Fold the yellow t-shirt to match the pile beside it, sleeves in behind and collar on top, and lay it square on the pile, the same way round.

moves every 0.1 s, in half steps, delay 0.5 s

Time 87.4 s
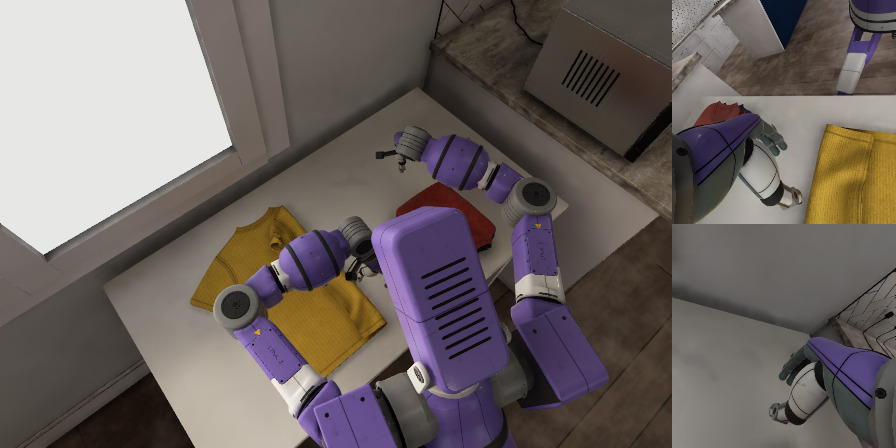C561 R545746439508600499498501600037t515521624i521573626m504572625r488573622e604700372 L522760354477597503403477505060t515491624i521415625m504416626r488415621e450710314

R457510486498478505500 L441490529497476495500
R456510484498478505500 L441492529497474495500e482494478
R454508485500478504500 L442494531500474496500e482490478
R453510486500478504500 L442494531500476496500
R454510485498478505500 L442496531498476496500
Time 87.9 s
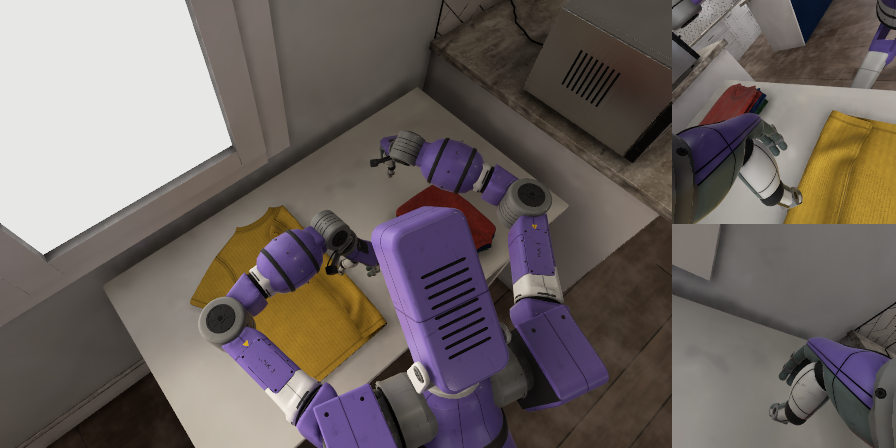C561 R534748436505600499480502598037t515521624i521573626m504572625r488573622e602701373 L509757360482598498403481487060t515491624i521415625m504416626r488415621e443710307

R454510485498476505500 L440500532499476498500
R455510486498478505500 L443504533501478502500
R454510485498478505500 L444506535500478504500
R456510484498478505500 L444508535501478506500
R454510485498478505500 L444508535501478506500
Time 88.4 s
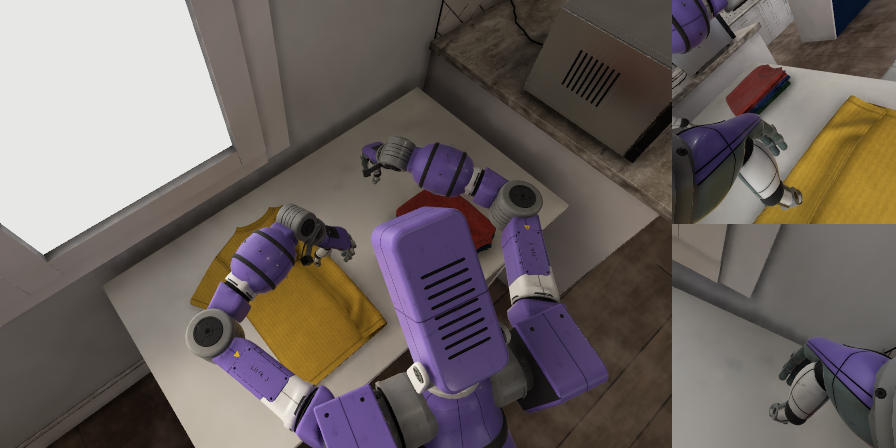C561 R522751431501600498460502592037t515521624i521573626m504572625r488573622e597704373 L493755368488599492407486465060t515491624i521415625m504416626r488415621e439709302

R454508485500478504500 L445510534501480506500
R458508487500478504500 L447510533501482506500
R463508489498482505500 L452510530501482506500
R468508489498486505500 L461510524501484506500e505494506
R478504491500488504500 L473508518500490504500e505492506
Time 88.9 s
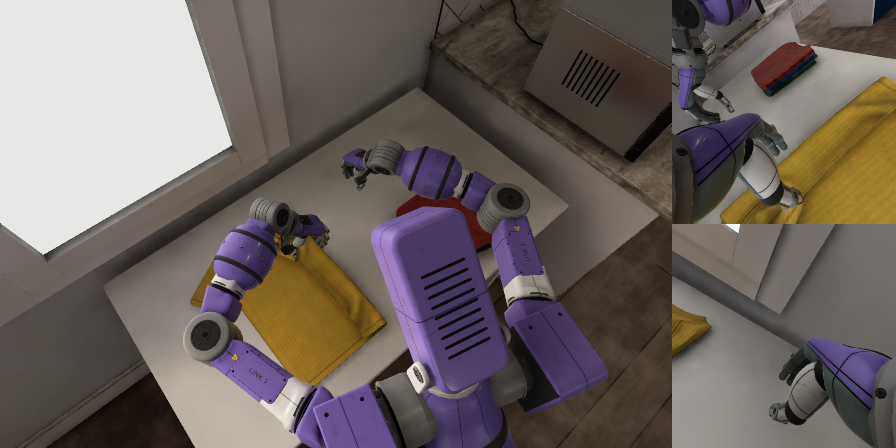C561 R510754427497600496442501581037t515521624i521573626m504572625r488573622e591707373 L477756377487599489417484446060t515491624i521415625m504416626r488415621e439709302

R484504495501492502500 L480504514501494502500
R492504497500496500500 L490502507501496502500
R497500499 L496500502
hold
hold
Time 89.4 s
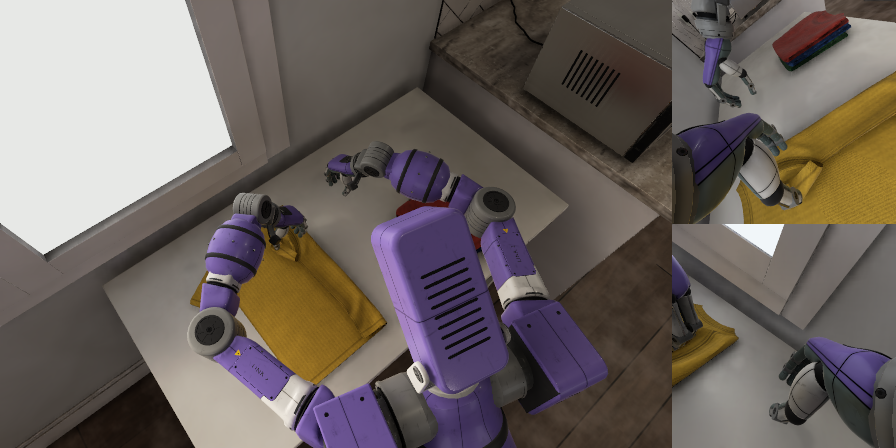C561 R499756424494600494429499570037t515521624i521573626m504572625r488573622e585709373 L465759384484598487428480433060t515491624i521415625m504416626r488415621e441708305

R497500499 L500504500
R494502496 L502508499
R489502492 L504512498
R486502489 L504514498
R480504487 L504516498
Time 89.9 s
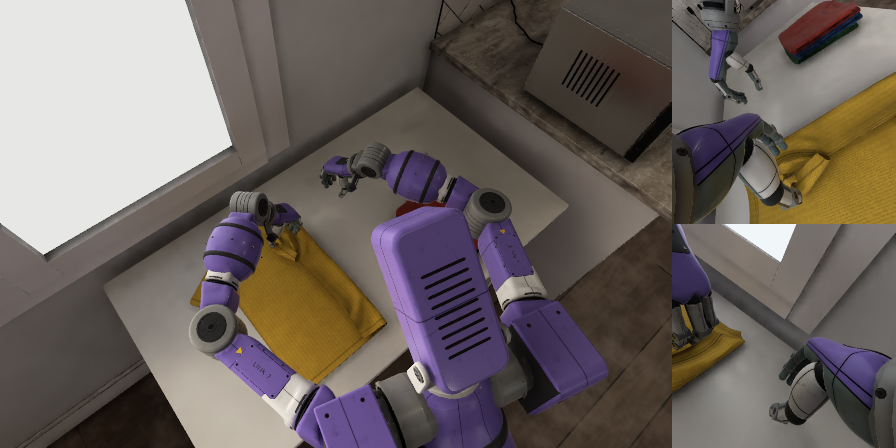C561 R498756423494600494427499568037t515521624i521573626m504572625r488573622e584710372 L463759386484598487430479432060t515491624i521415625m504416626r488415621e441708305

R479504486 L502516499
R479504486 L502516499
R479504484 L501516497
R479506484 L498516496
R479506484 L494516496
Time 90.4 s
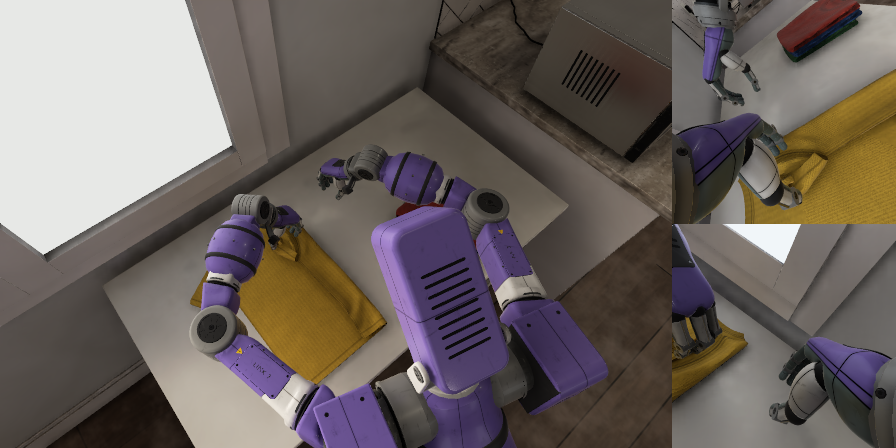C561 R495757421493600494427499568037t515521624i521573626m504572625r488573622e582710372 L463762385484598487430479432060t515491624i521415625m504416626r488415621e441710305

R477506485 L493514495
R477506485 L492512493
R476506483 L490508494
R475506481 L488504493
R475508481 L486502489
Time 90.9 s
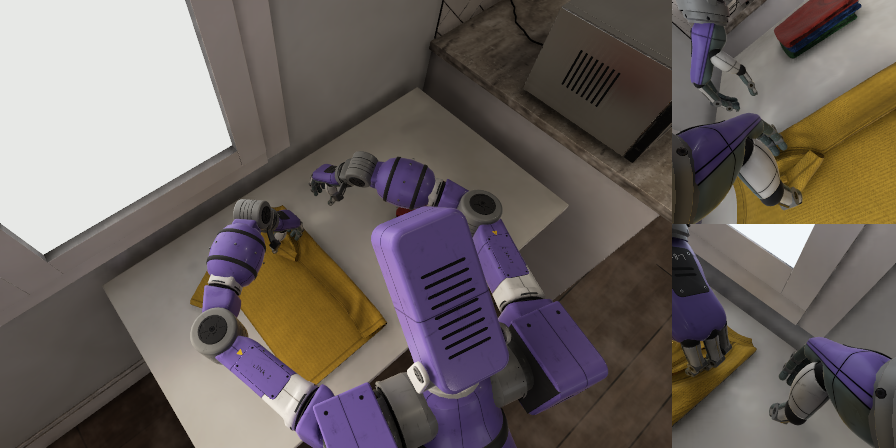C561 R489758416494600494427499568037t515521624i521573626m504572625r488573622e578710371 L463767385484598487430479432060t515491624i521415625m504416626r488415621e441712304

R475508481502500499500 L486500489
R473510482 L486498489
R475510481 L486498489
R474510479 L486498489
R473510482 L487498491
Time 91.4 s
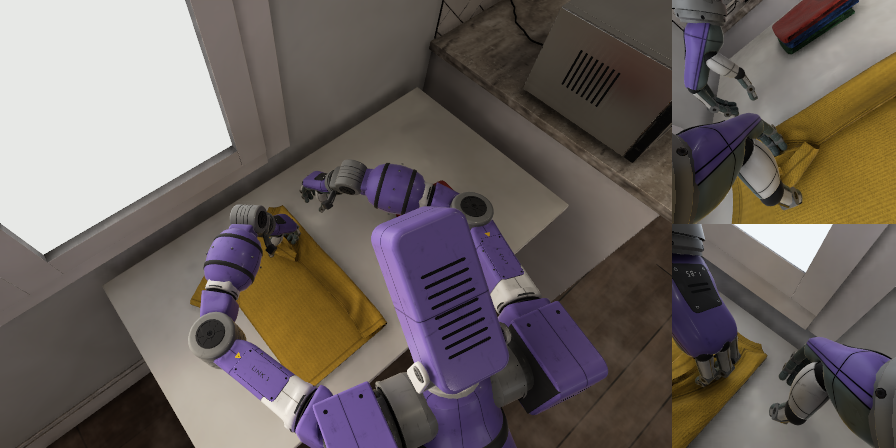C561 R482760412494600494427499568037t515521624i521573626m504572625r488573622e573711370 L460769382484598487430479432060t515491624i521415625m504416626r488415621e440713302

R473512482502500499500 L487500491
R475514481 L487500491
R475514481501500497500 L487500491
R477514485 L487502491
R479516486 L487502491
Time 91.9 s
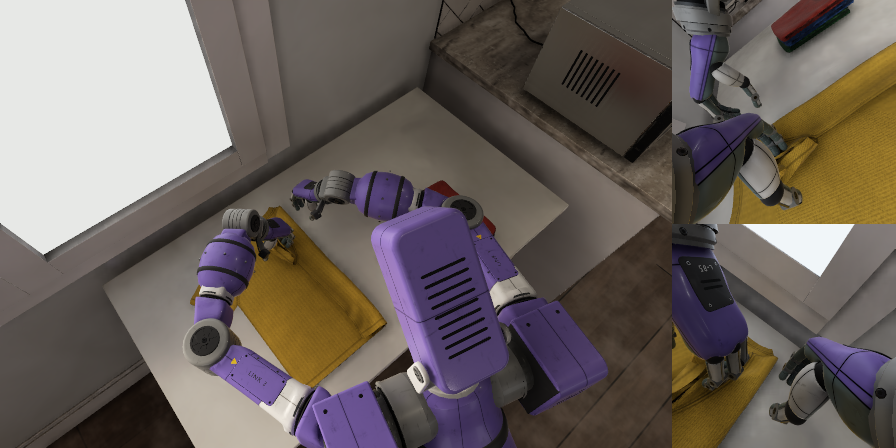C561 R475763406494600495427499568037t515521624i521573626m504572625r488573622e567712368 L456768380484598487430479432060t515491624i521415625m504416626r488415621e438713299

R482516487502500499500 L487500491e494492492
R487516491 L485500492
R489516492502500499500 L485500492
R494516496 L487500491
R497514499501500497500 L487500491
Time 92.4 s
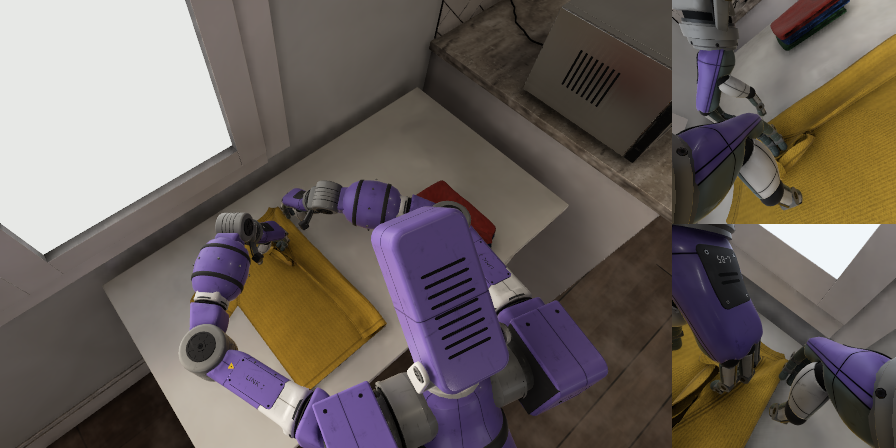C561 R469767402496600496427500568037t515521624i521573626m504572625r488573622e561713365 L453769377484598487430479432060t515491624i521415625m504416626r488415621e436713296

R497512499 L488500493
R497508499 L491502495
L496502497
hold
hold
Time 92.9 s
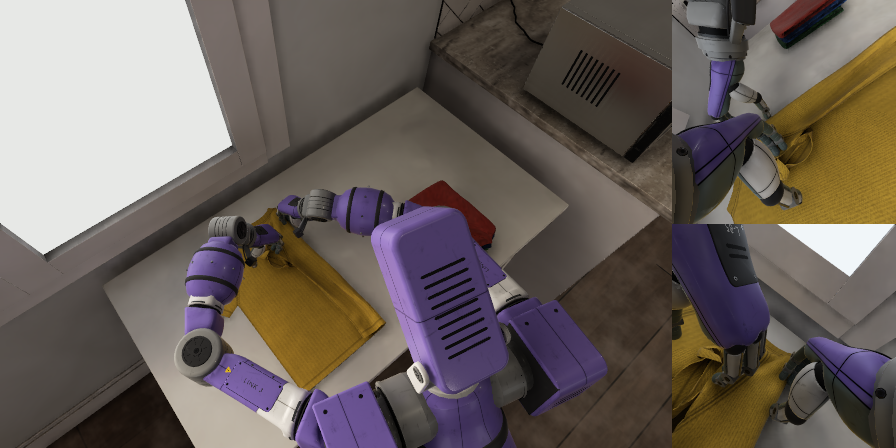C561 R467771400497600497427500568037t515521624i521573626m504572625r488573622e558715364 L449769375484598487430479432060t515491624i521415625m504416626r488415621e435712293

L500500500
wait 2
R500502500
R499504498
R499506498
hold
R500504500
Ri501499500
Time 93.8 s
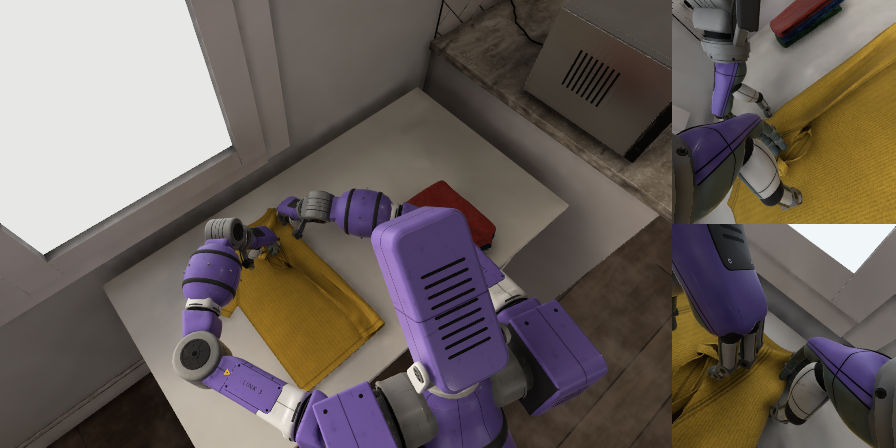C561 R466772400497600497427500568037t515521624i521573626m504572625r488573622e557715363 L448769374484598487430479432060t515491624i521415625m504416626r488415621e434713293

L497500499
L494500496
L488500495
L485500492
L484502490
L484502490
